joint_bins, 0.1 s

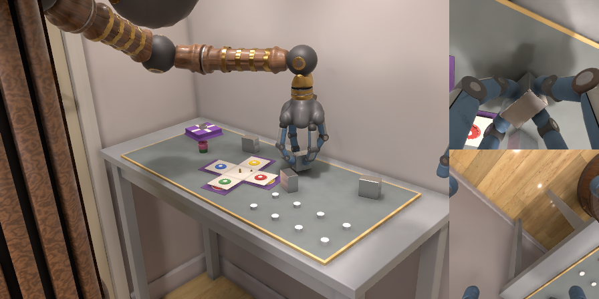R joints 91 106 -110 117 96 -66 -68, 483 -573 242, 0 0 -100, 0 100 0, 195, tips 0 -110 179, 109 0 179, 0 109 179, -109 0 179. L joints 26 60 -88 88 -121 90 40, 681 27 55, 1 1 -100, 93 -36 0, 43, tips 0 30 178, 21 -1 179, -1 -32 179, -21 0 178. Torso joints 388. Camera -241 -773 598, 57 72 -39, 76 -64 -7

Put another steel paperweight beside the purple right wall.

128 128 128 128 128 128 128 255 128 128 128 128 128 128 128 128 128 128 128 128 128 128 128 127 128 127 128 36 128 128 128 128 128 128 128 128 128 128 128 128 128
